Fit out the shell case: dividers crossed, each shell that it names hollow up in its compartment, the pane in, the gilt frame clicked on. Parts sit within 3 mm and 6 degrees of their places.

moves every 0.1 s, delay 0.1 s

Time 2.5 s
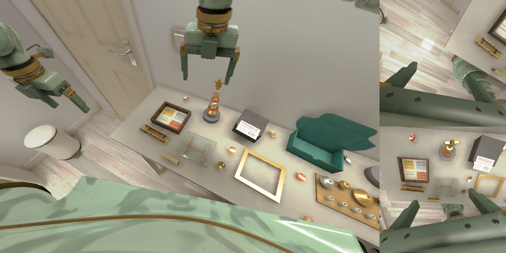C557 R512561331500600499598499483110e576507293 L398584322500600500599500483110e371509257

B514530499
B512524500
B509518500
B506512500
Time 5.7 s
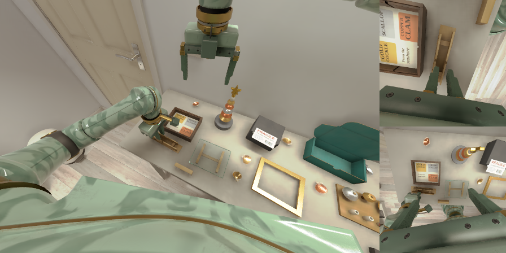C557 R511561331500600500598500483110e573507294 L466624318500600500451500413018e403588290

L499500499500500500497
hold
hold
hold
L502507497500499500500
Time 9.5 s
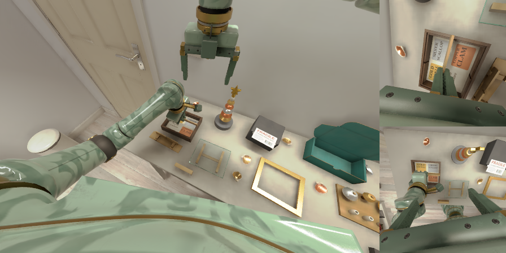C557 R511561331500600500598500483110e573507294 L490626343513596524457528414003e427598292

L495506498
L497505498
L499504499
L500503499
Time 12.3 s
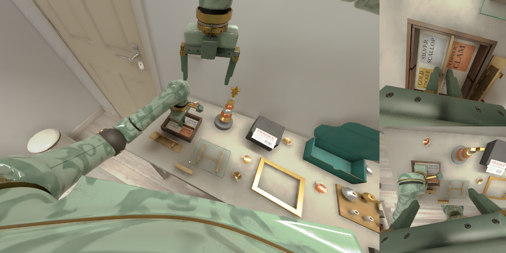C557 R511561331500600500598500483110e573507294 L488636342500600500456500410016e434595296

hold
hold
R498500489500500500460 L500488500
R495501479500501500460 L497477501
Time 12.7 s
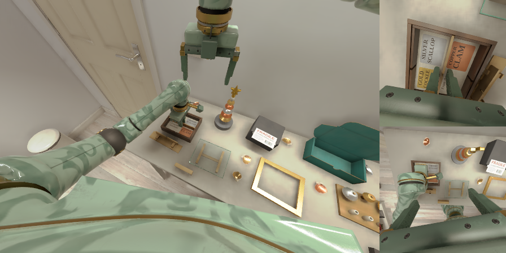C557 R511561330500600500598500483110e573507294 L488635342500600499456500410016e434595296

R491506476500506500460 L482477509
R488514479500512500460 L466483516499500500503
R485525486500521500460 L461486516496496500500
R483533492500529501477 L465488511492492499506e474479512
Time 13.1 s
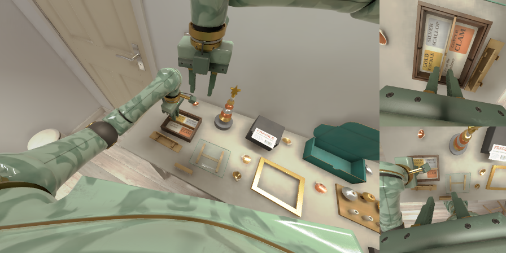C557 R507566321501600500595499470029e574509295 L478626346500600499457499410019e428590300

R483537496500533501500 L470488507487487499500e478474515
R482537499500534500500 L475488504483484499505
R481536501500534500500 L477488502481482499500
R480535503500533501500 L476487502481482499505
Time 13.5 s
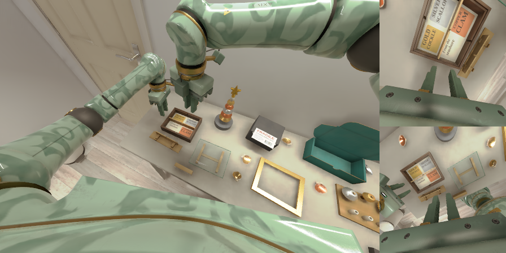C557 R500582320501600500569499428016e568519299 L466621349504598478476480405028e419580305

R479535504500533501500 L476486502481482499500
R479533505500533500500 L477486501481482499504
R479533503500533500500 L477486502482482499500e492473510
R479534501501533500500 L478486502483484499503e495474509
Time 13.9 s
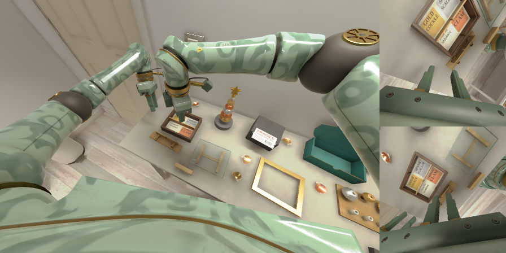C557 R491597322501600499526499403016e559531301 L455615350516587454502453412037e415569310

R479534498501534500500 L483488502487487499500
R479534496500534501500e479533497 L489492501491491499500
R480535494500533501500 L495496500495495499500
R482533494501530500500 L499498500
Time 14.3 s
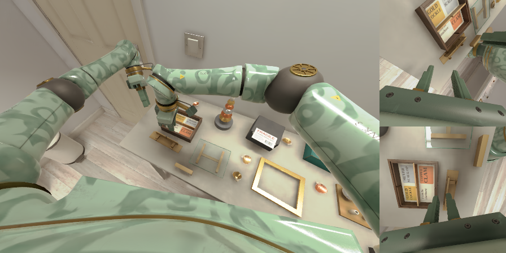C557 R481613321500600499475499403016e550544301 L449611351527578443515438423040e414561313

R487527496501520500500
R494519497501509501500
R499510498500503500500
R500503500500501500500
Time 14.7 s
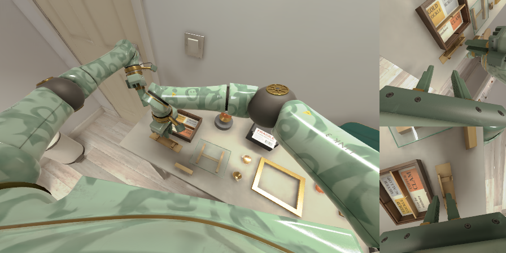C557 R477623320500600500452500412016e544554298 L449610351527577443516438423040e414561314

hold
hold
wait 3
R501499499
hold
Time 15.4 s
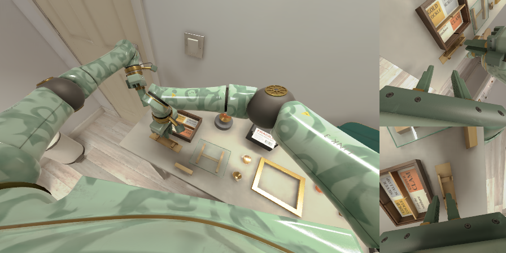C557 R477624320500600500451500413016e543554298 L449610351527577443515438423040e414561314

L501499499
hold
hold
R500507499
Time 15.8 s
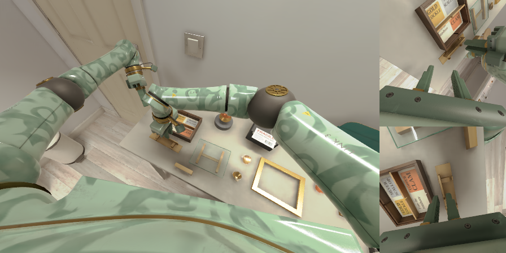C557 R477624320500600500451500413016e543554298 L449610351527577443515438423040e414561314

R500515499
R500518499500501500500
R500518499
R500516499
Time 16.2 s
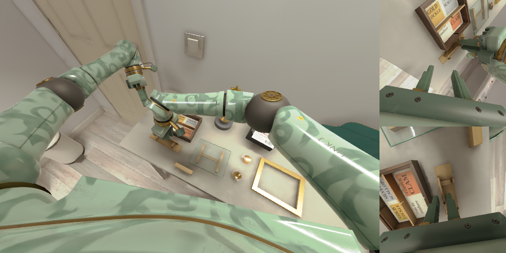C557 R477630320500600500451500413016e543557297 L449610351527577443515438423040e414561314

R500513499
R500507500
hold
hold
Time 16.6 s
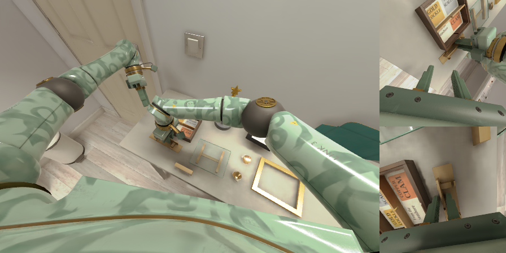C557 R477635320500600500451500413016e541561296 L449610351527577443515438423040e414561314

R500499499500500500484 L500500499
hold
hold
hold
hold
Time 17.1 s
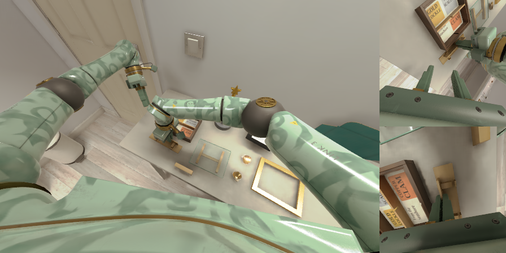C557 R477635320500600500451500413003e542561296 L449610351527577443515438423040e414561314

hold
R501488500
R502477500501499501500
R507474500505497505500
R513477498508494509500
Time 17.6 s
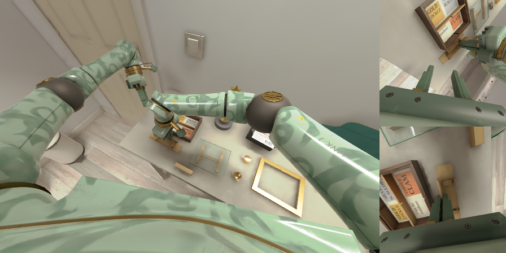C557 R477629320499600501452501412003e543558297 L449610351527577443515438423040e414561313

R519482498511491513500e554501503
R522488498513489515500e559508497 L502499498499499500500
R523490497515488516500 L507498490497495500500
R523490496515489516500 L515496480494489500500
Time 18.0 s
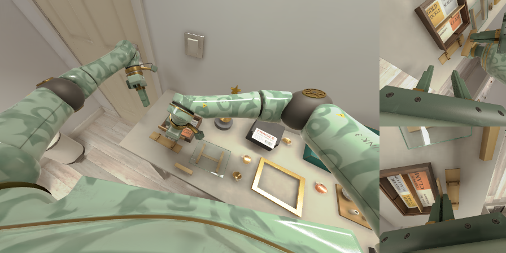C557 R486621319477596518464509407003e565557299 L450610350528577442517437424040e414561313

R523490495514489516500 L523494470491483499500
R523490495514488516500 L529492463488479498500
R523490496514488515500 L532491461486478498500
R524489495514489516500 L533491461485478498500
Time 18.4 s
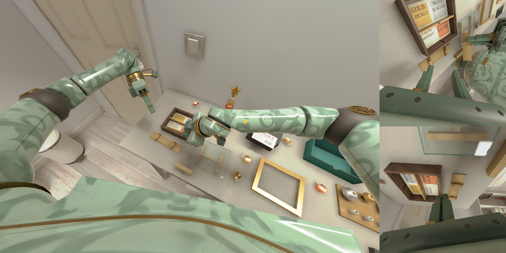C557 R496617317451582531477522405003e590562291 L460608337544568441534427441040e404565307

R524489495515489516500 L535490462484478497500
R524490494515488516500 L537490464483478496500
R524489493515488516500 L538490467482478496500
R524489493514488516500 L538490472481478496500
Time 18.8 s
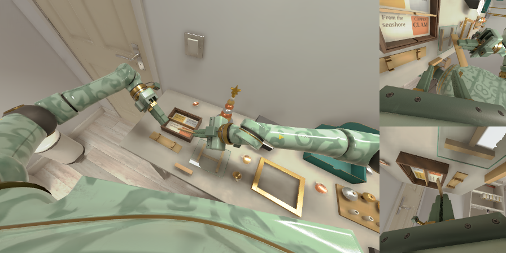C557 R506612315428560536486538409003e610566275 L476604321565552445545415473040e394570298

R524489493514488516500 L538490476480480496500
R524489494514489516500 L538490479480481495500
R525488494515489516500 L542489480480481495500
R526487493514488516500 L543489482480481495500
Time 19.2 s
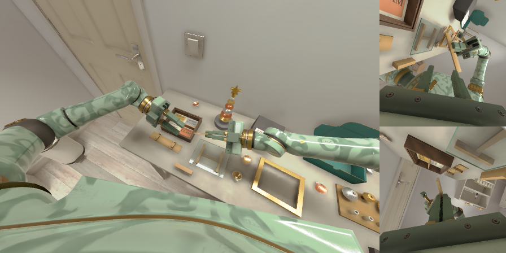C557 R517607312411532533489554417003e622558265 L492600311583533454543410513040e392576292

R525488491514488515500e505490496 L540490485479482494500
R524489491513488514500 L536491488478484492500
R519492492510490511500 L533491491478485492500
R513494494507493508500 L531491492479485493500
